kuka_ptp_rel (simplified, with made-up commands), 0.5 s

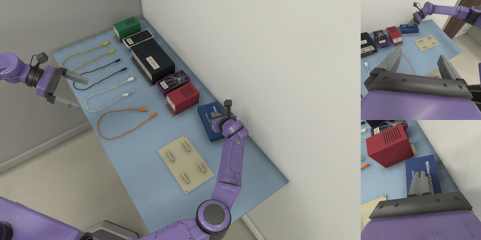R joints 81 51 87 56 119 46 -66, 730 -349 69, 62 47 -63, 61 -79 0, 2. L joints 164 31 19 111 46 -49 102, 498 77 321, 22 -84 -50, -97 -26 1, 94. Torso joints 681. Base. Camera 108 -416 1023, 49 18 -85, 34 -94 0

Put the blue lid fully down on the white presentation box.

R: PTP_REL {A1 -0.41, A2 -0.30, A3 0.21, A4 -0.51, A5 0.33, A6 0.04, A7 -0.45}
R: GRIP(0.0)
L: PTP_REL {A1 -0.17, A2 -0.12, A3 0.09, A4 -0.20, A5 0.04, A6 -0.06, A7 0.07}
